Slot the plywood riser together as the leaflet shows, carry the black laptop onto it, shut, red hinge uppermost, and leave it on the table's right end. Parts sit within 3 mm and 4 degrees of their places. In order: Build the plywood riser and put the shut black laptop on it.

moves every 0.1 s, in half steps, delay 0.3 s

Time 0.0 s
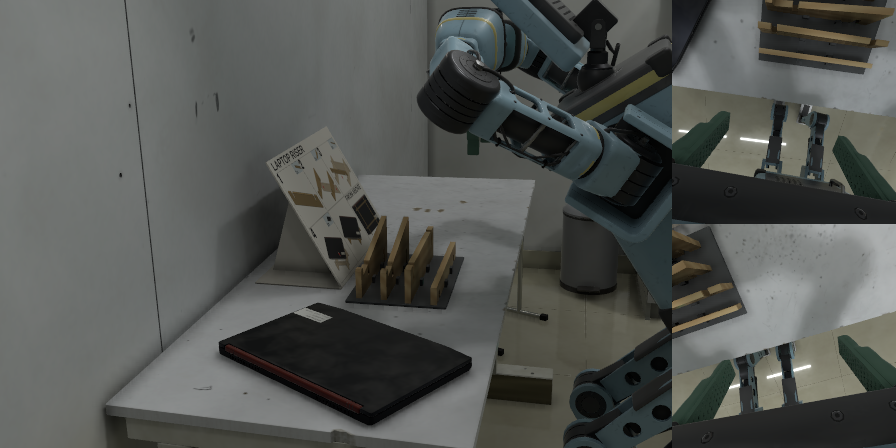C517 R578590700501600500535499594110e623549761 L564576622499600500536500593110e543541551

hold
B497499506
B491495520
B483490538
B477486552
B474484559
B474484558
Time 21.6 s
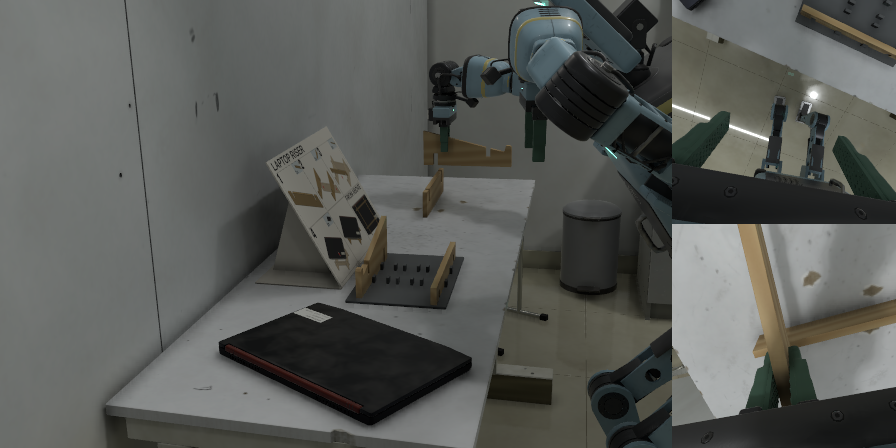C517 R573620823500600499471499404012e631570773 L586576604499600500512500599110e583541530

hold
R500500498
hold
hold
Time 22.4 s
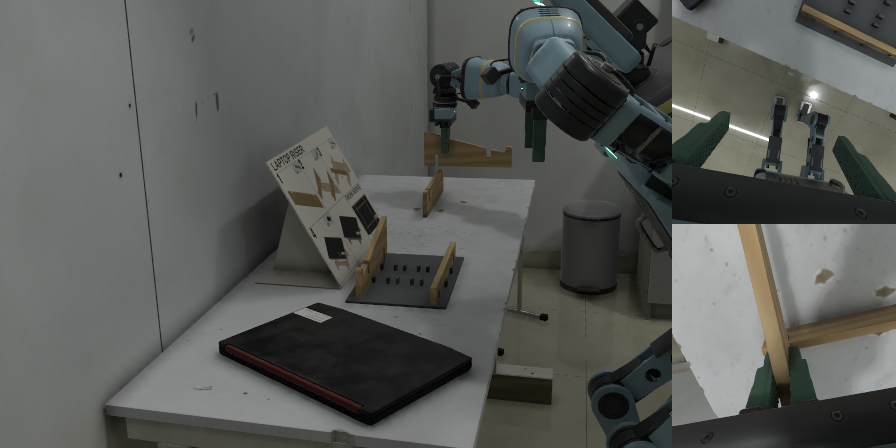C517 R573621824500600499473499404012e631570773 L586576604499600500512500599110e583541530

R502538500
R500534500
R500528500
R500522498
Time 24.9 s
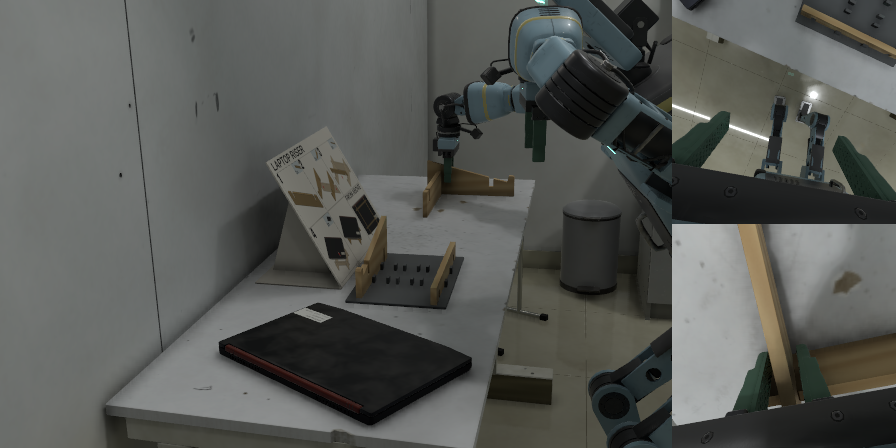C517 R575642824500600499473499404036e633577774 L586576604499600500512500599110e583541530

R500484500
R500464498
R497434492500498500500
R493416481500494500500
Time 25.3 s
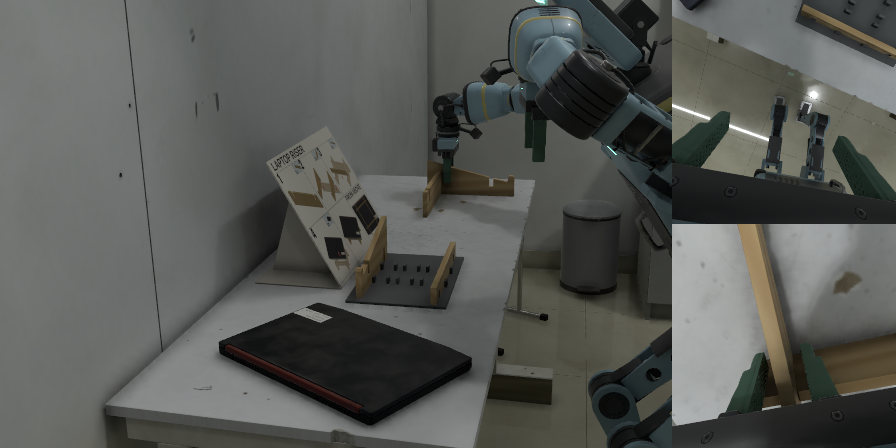C517 R576642824500600500473500404036e633577774 L586576604499600500512500599110e583541530

R480430451500484500500
R470456421500476500500
R463480404500472500500e520488503
R459492398498470500500e506490501
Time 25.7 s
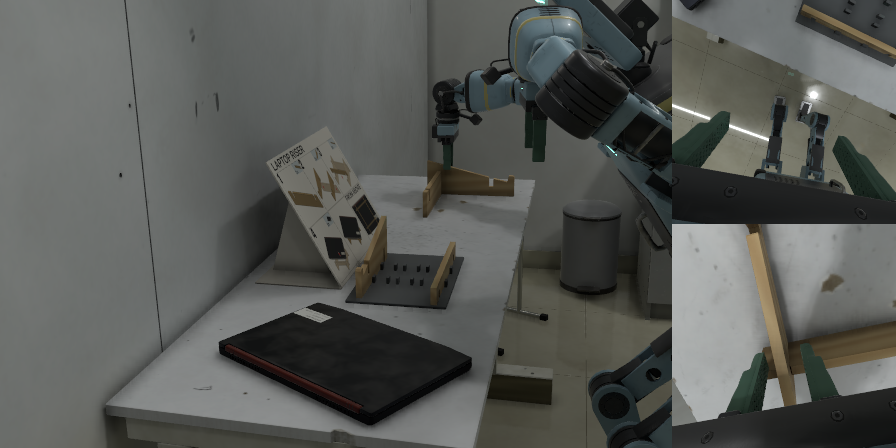C517 R574627821500600500476500403036e637572775 L586576604499600500512500599110e583541530

R460496394498468500500e496494499
R460498396498468500500e488494496
R460498396498468500500
R460498396498468500500
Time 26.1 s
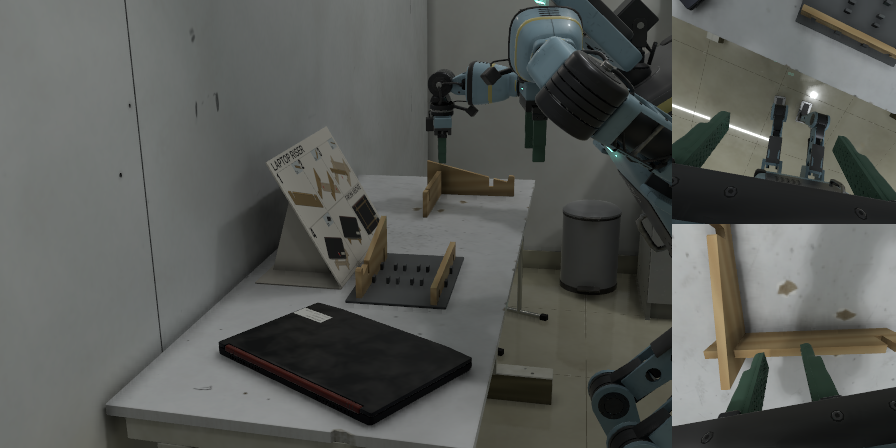C517 R567623800500600500497500400036e640570776 L586577604499600500512500599110e583541530

R460498396500468500500
R460498396500468500500
R460498396498468500500e458486482
R460496396498468500500e453482477
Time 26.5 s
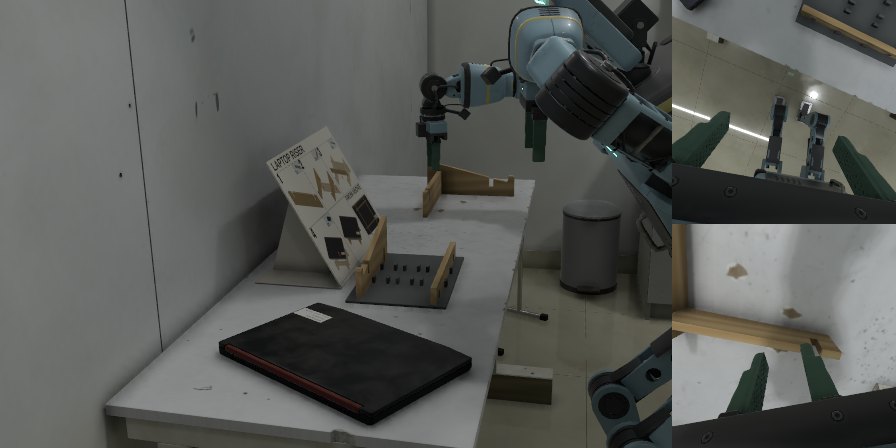C517 R558623778501600500521500402036e634569774 L586576604499600500512500599110e583541530

R462496396500470500500e451486475
R461498398500470500500e445490470
R460496396498468500500e444488466
R462498396498468500500e443488462
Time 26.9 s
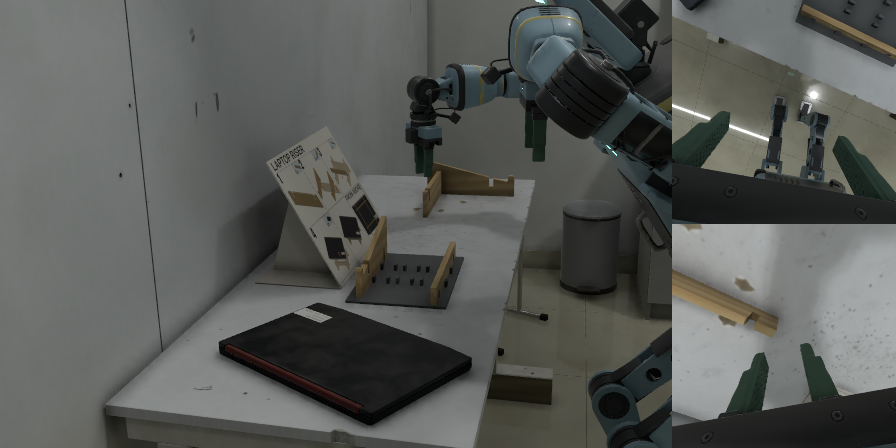C517 R550622756501600500544500410036e624566769 L586577604499600500512500599110e583541530

R460496396500468500500
R460498396500470500500
R460496396498470502500
R462498396498468502500
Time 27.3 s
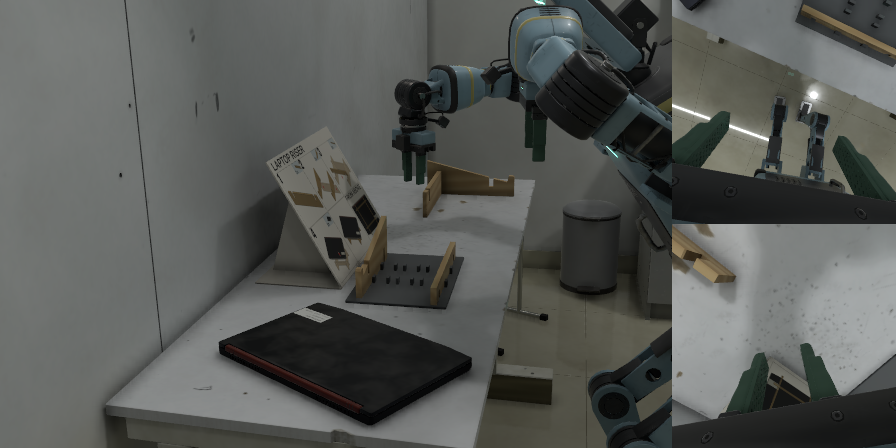C517 R542622733501600500564499423036e611563761 L586576604499600500512500599110e583541530

R461498398500468500500
R462496396500468500500e443490428
R462496396500468500500
R461498398500470500500
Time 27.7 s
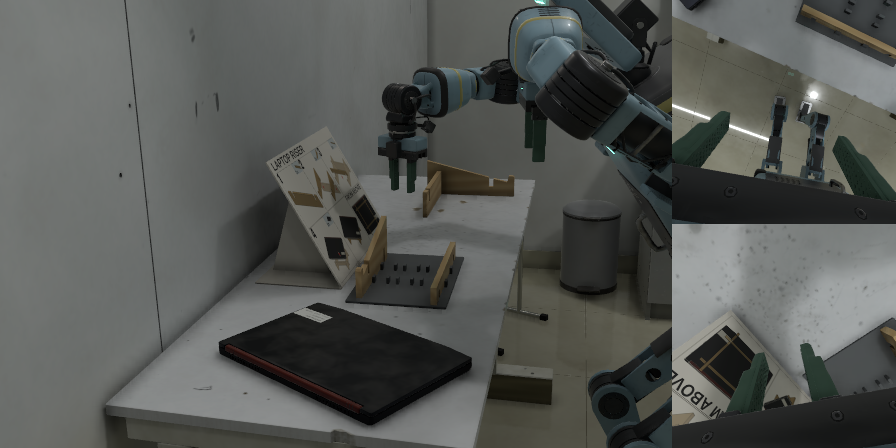C517 R533621711501600500580499440036e598563748 L586576604499600500512500599110e583541530

R463502400500470500500
R466504407500472502500
R473506428500478502500
R482506453500486500500
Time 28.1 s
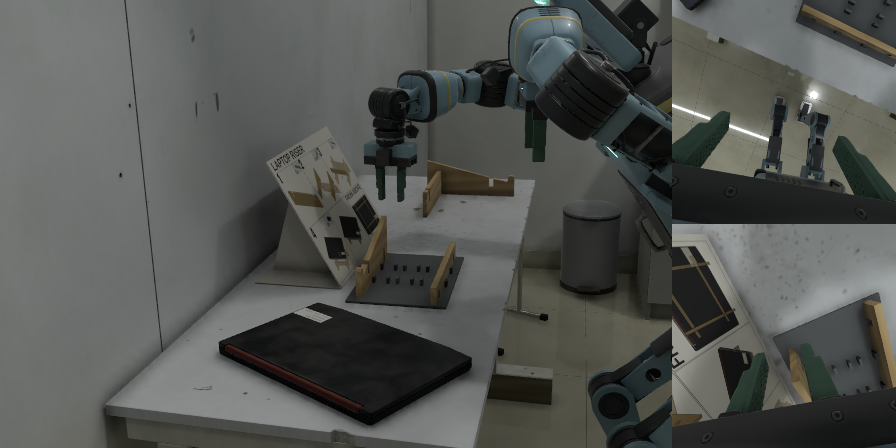C517 R525620688501600500592499460036e586563730 L586576604499600500512500599110e583541530

R491502481
hold
R500500500
hold
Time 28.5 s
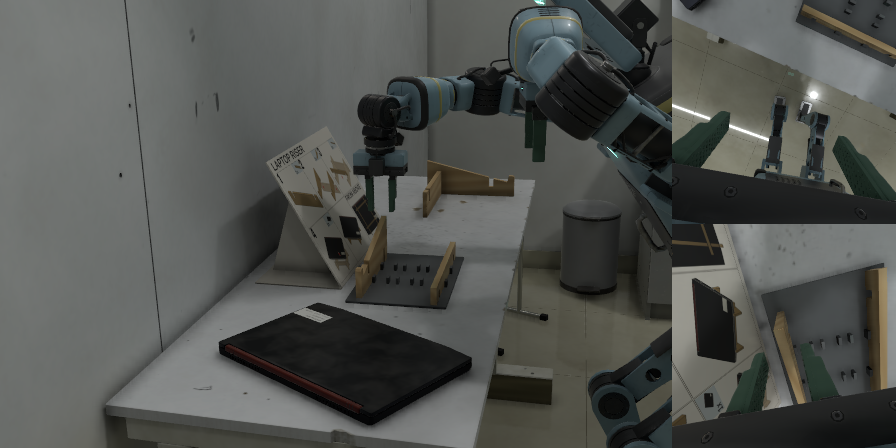C517 R520621675501600501596499474036e582564720 L586576604499600500512500599110e583541530

R500502498
R497510490
R495520479
R490538468
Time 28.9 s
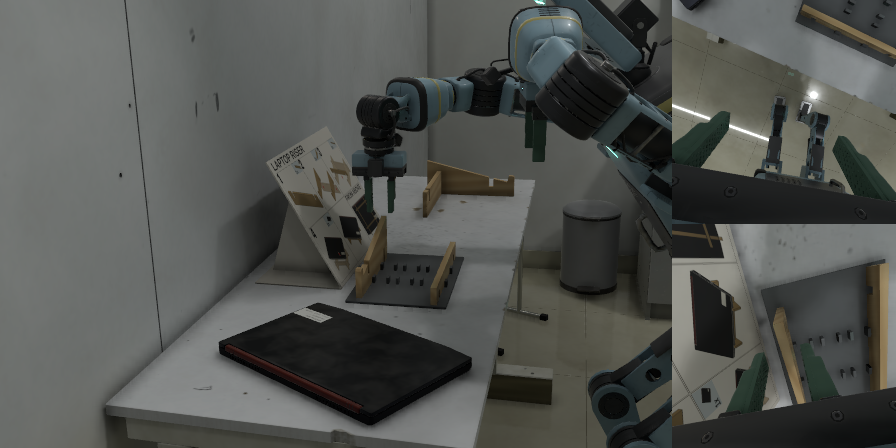C517 R520622674501600501596499474036e582564720 L586576604499600500512500599110e583541530

R491552464500500502500
R493558477
R497556492
R500548500
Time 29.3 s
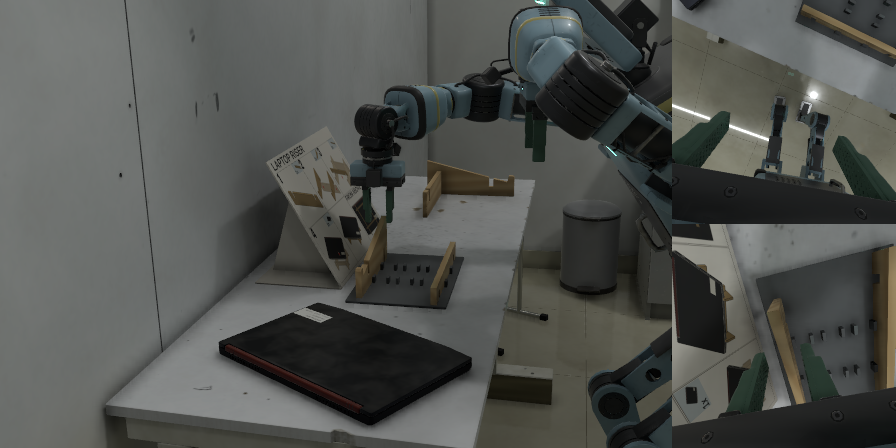C517 R518629668501600500596499474036e580568714 L586577604499600500512500599110e583541530

R500538500
R500520500
R500506500
hold
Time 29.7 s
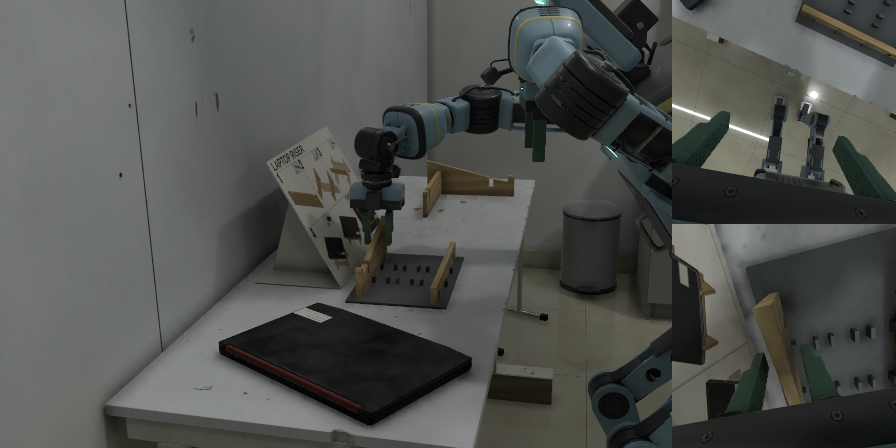C517 R518639667500600500596500473036e579574713 L586576604499600500512500599110e583541530

R500500500500498500465
hold
hold
hold
hold
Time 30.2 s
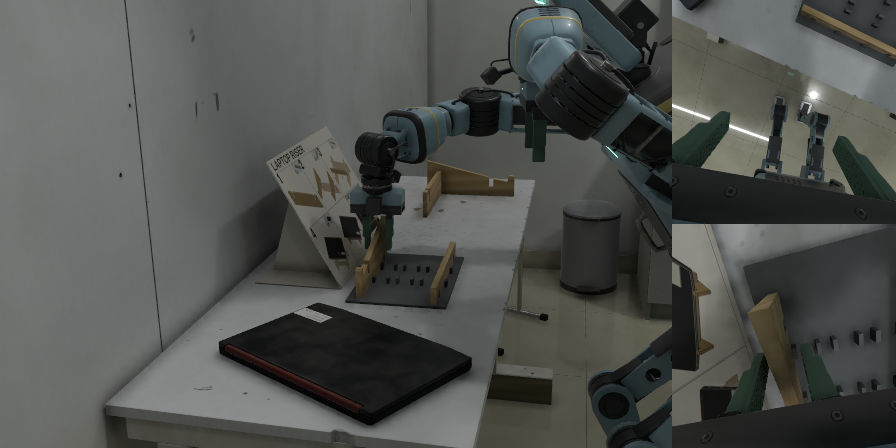C517 R518640667500600500597500474024e579574713 L586576604499600500512500599110e583541530

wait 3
R500484500
R501464504
R509440523498490500500
R518432547498480500500e519456553
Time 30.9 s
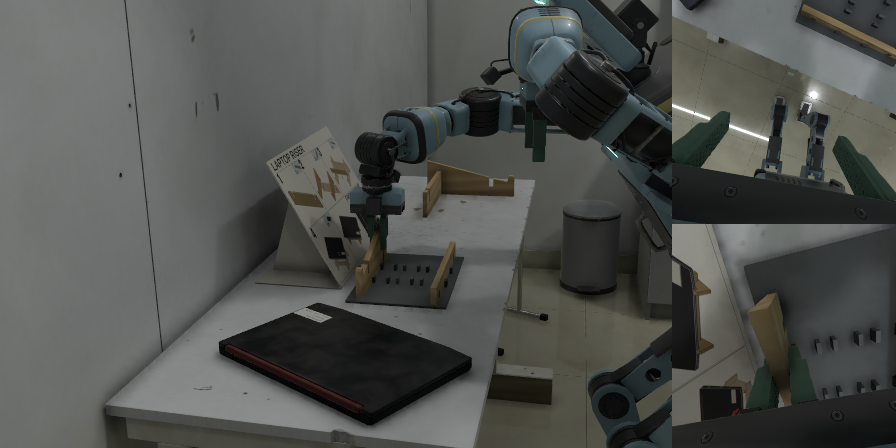C517 R518640667500600500597500474012e579574713 L586576604499600500512500599110e583541530

R527448568500472500500
R533474581500466500500
R535488587500462500500
R534488589500462500500
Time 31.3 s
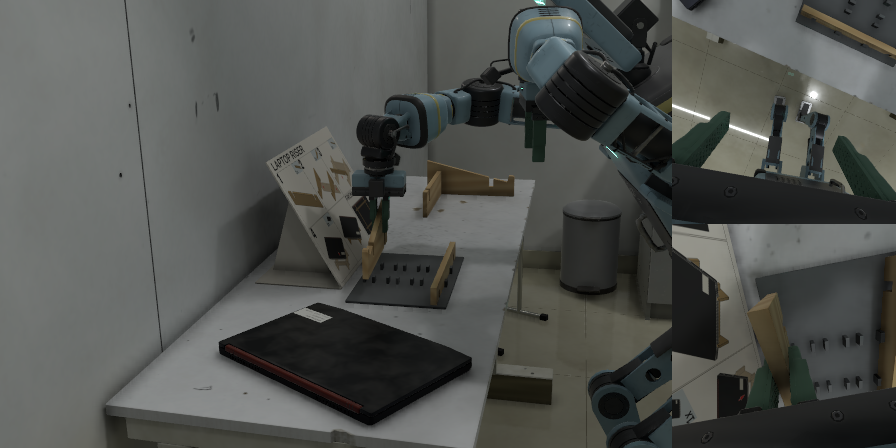C517 R520628674500600500599500484012e583566723 L586576604499600500512500599110e583541530

R537490588500462498500
R537490588500464498500
R535490587500464500500
R535490587500464500500e550494559
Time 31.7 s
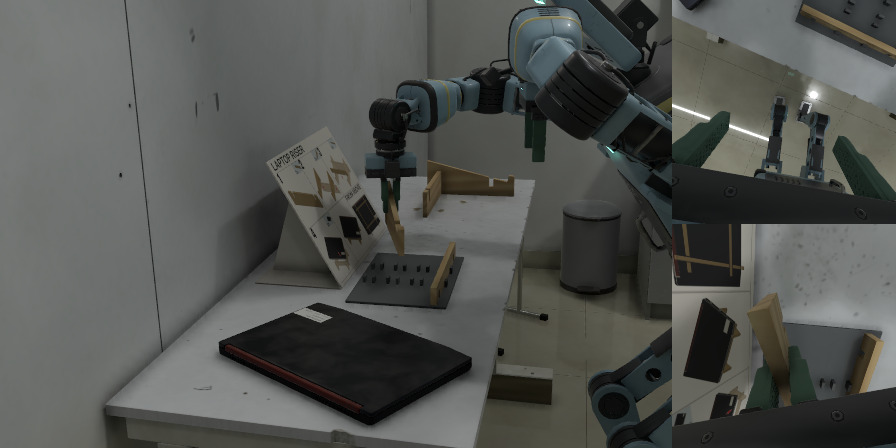C517 R528625693500600500599500512012e591565741 L586577604499600500512500599110e583541530

R536490590500462498500
R536490590500462498500
R536490590500462500500
R535490587500462500500
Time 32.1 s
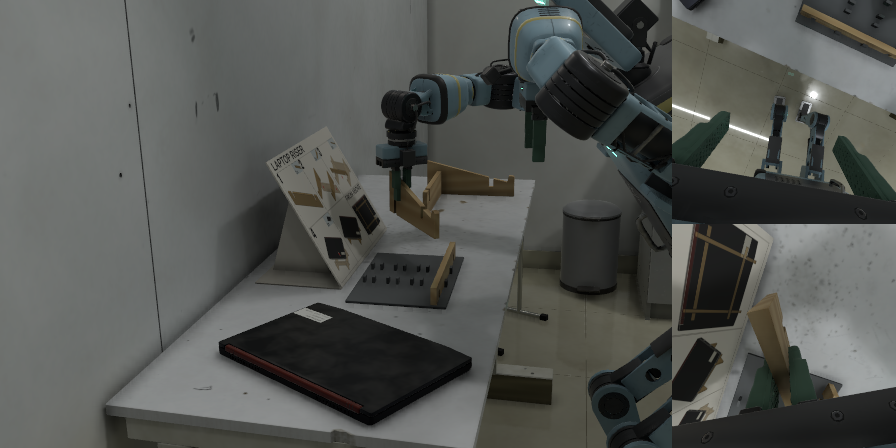C517 R536623712500600500592500539012e603565754 L586576604499600500512500599110e583541530

R535490587500464500500
R535490587500464498500
R537490588500462498500
R537490588500462500500e555504530
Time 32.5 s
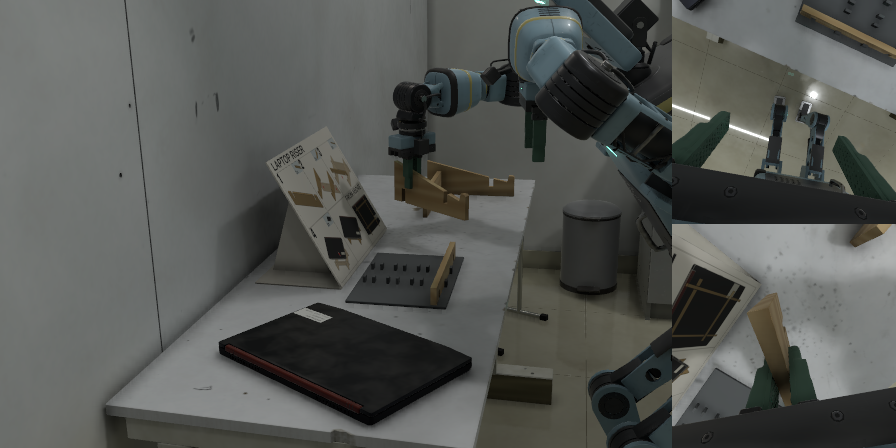C517 R543621731500600500577500564012e615567765 L586576604499600500512500599110e583541530

R537490588500462500500e553500525
R535490587500462498500
R537494588500462498500
R533498581500466500500
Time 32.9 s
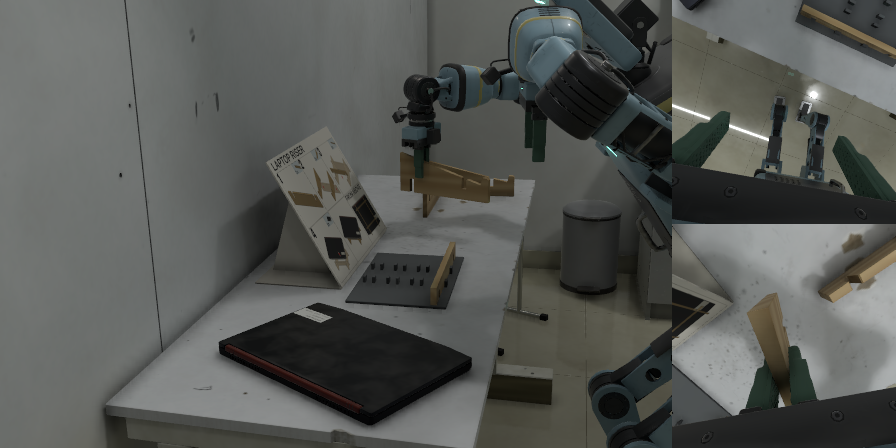C517 R551619750499600499556501583012e627568771 L586576604499600500512500599110e583541530

R526508562502474500500
R517514539502484500500
R508510517500492498500
R503504506
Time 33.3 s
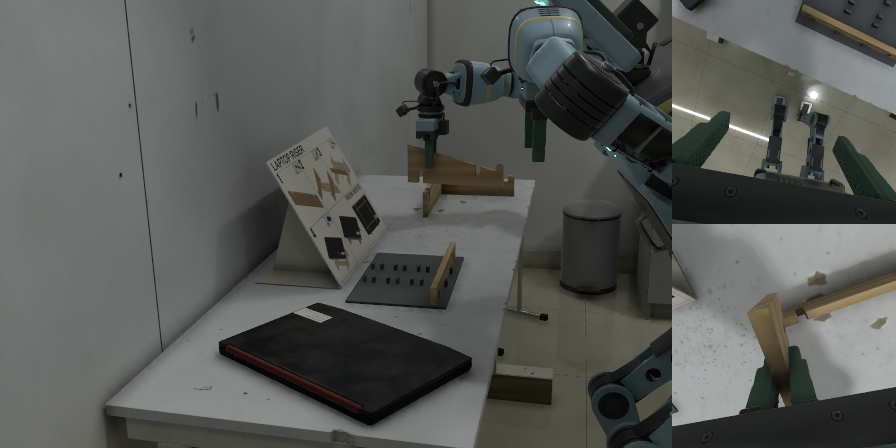C517 R558618768500600499532501595012e636570775 L586576604499600500512500599110e583541530

hold
hold
R505508497
R508518497
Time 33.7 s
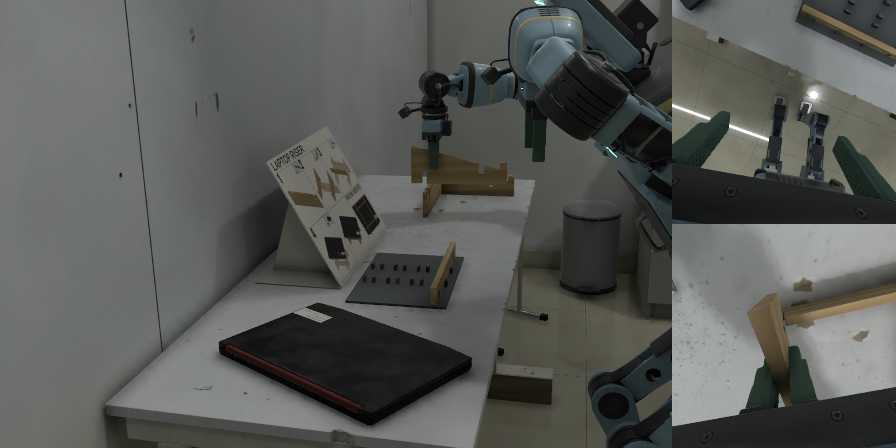C517 R560620772500600499527500596012e637571775 L586576604499600500512500599110e583541530

R508528499
R504534499
R502536498500498500500
R500534500
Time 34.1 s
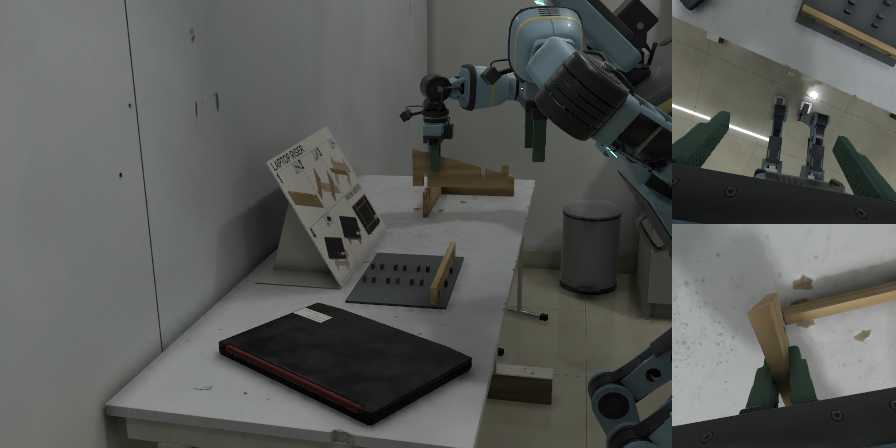C517 R561624771500600500527500596012e638572775 L586576604499600500512500599110e583541530

R500528500500500500500
R500522500
R500518500
R500514500
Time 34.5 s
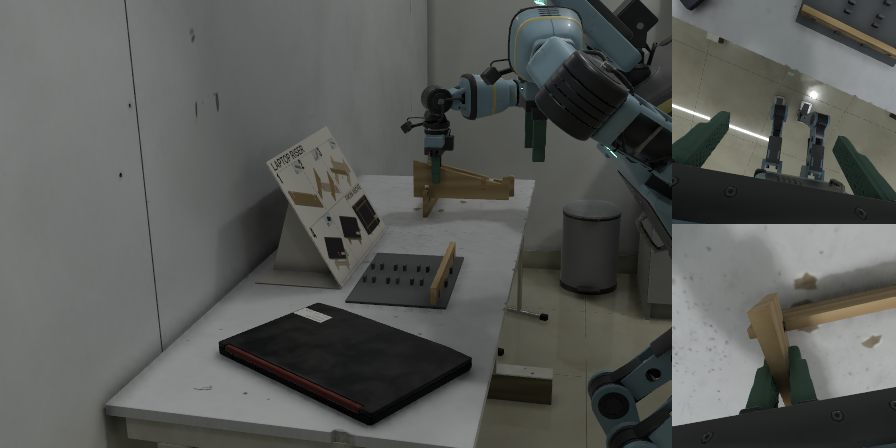C517 R561631771500600500527500596012e638574776 L586576604499600500512500599110e583541530

R500506500
R500502500
hold
hold
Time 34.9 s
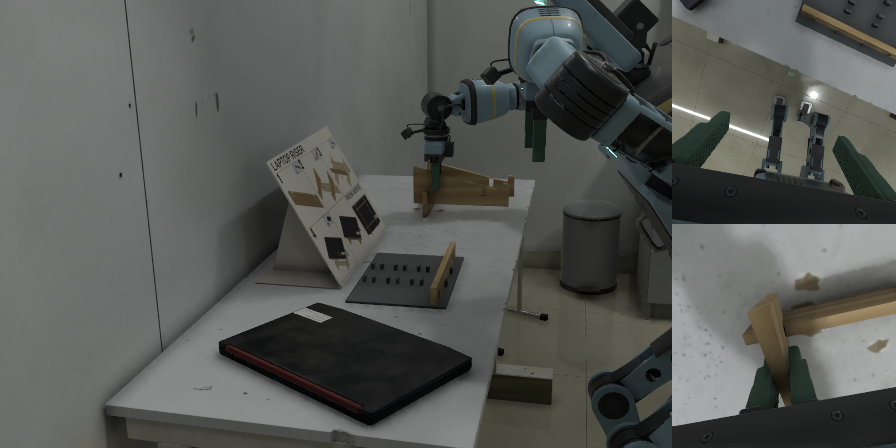C517 R561634771500600500527500596012e638575776 L586576604499600500512500599110e583541530

R500508500
R500520500
R500528500e498500500
R500530500
R500524500
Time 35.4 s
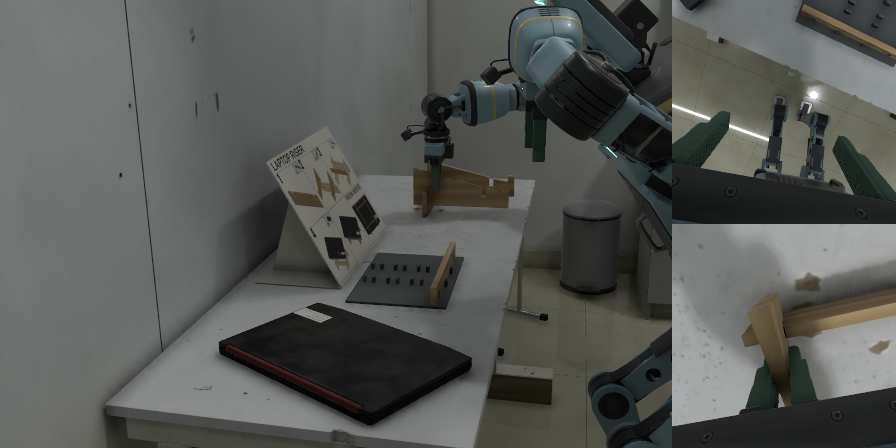C517 R561637771500600500527500596012e638575776 L586576604499600500512500599110e583541530

R502518500
R500508500
R500504500
hold
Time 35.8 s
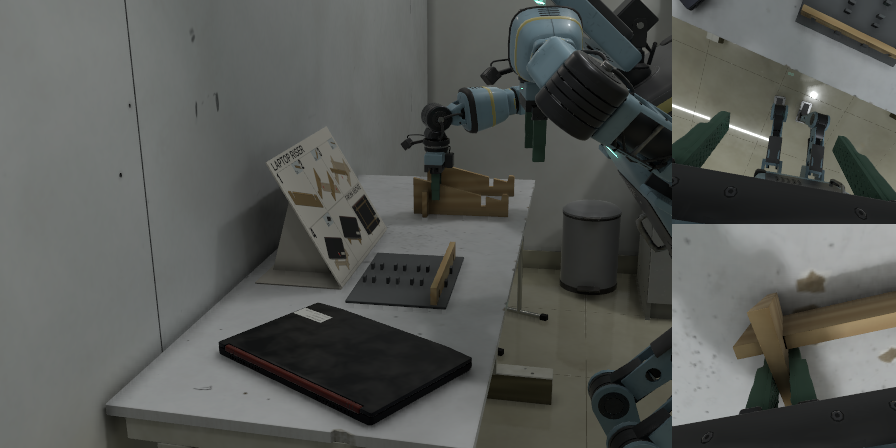C517 R561642771500600499527500596012e638576776 L586577604499600500512500599110e583541530

hold
R500504500500500500524
hold
hold
hold
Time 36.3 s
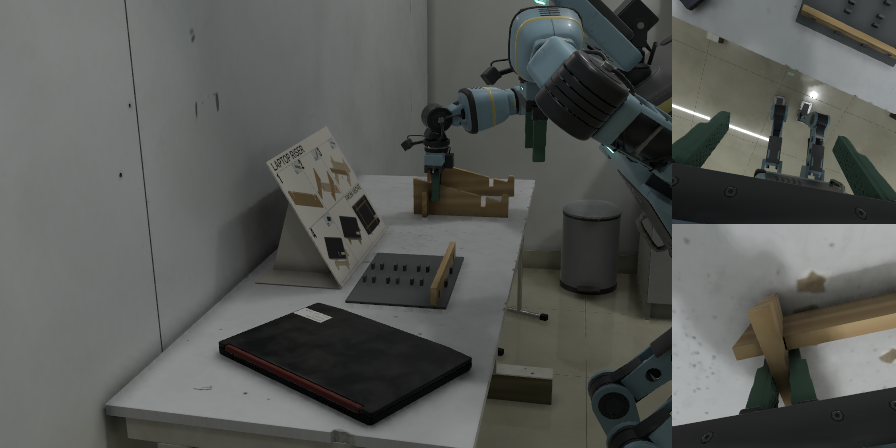C517 R561642771500600500527500596019e637576776 L586577604499600500512500599110e583541530

hold
hold
R500484500
R500462498
R497432490500504500500
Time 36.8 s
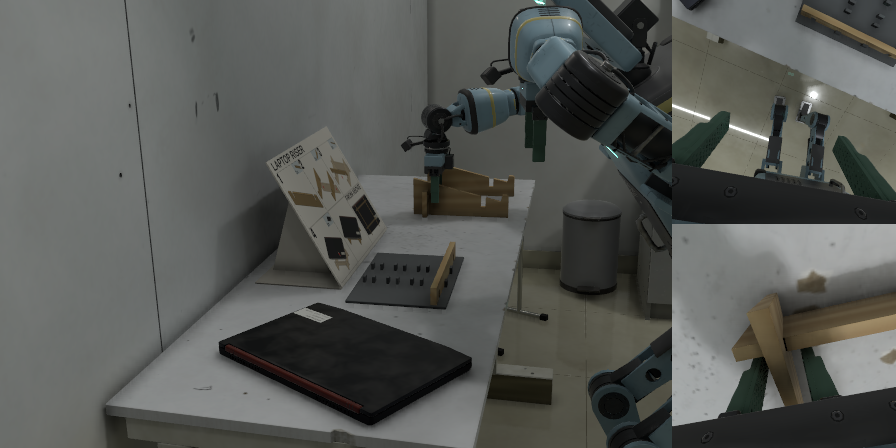C517 R561642771500600500527500596036e637576776 L586576604499600500512500599110e583541530

R498416473500508500500
R492434438500518500500
R488468408500526500500e475482491 Le500500502
R484492391500532500500e465484487
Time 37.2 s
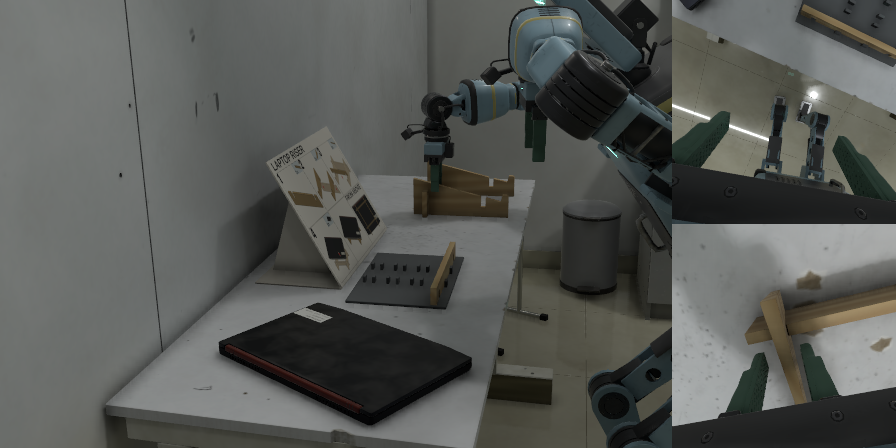C517 R561630769500600500530500596036e638573776 L586576604499600500512500599110e583541530

R485500387500534500500e458488484
R487506387498534500500e450488479
R485506385498532500500
R485506385498532500500
